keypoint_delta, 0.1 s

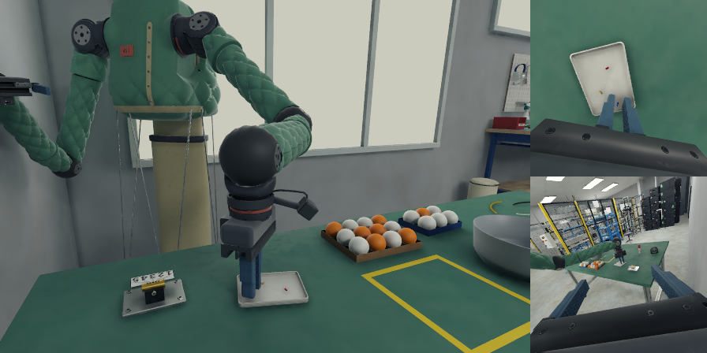R -612 -44 746, 84 13 -52, -53 5 -85, 110. L -21 273 410, 0 100 0, -32 0 -95, 15. Camera 295, 0 23 97, 100 0 0

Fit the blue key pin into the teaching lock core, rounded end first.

R500500500500500500500500500 L500503500
